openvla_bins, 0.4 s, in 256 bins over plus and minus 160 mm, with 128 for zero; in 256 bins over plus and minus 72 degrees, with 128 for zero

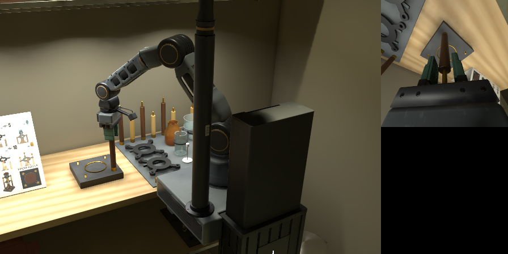R -308 31 1593, -1 91 41, -19 40 -90, 30. Base. Camera 880, 2 -91 -41

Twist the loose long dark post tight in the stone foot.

128 128 128 129 59 97 81 128 128 128
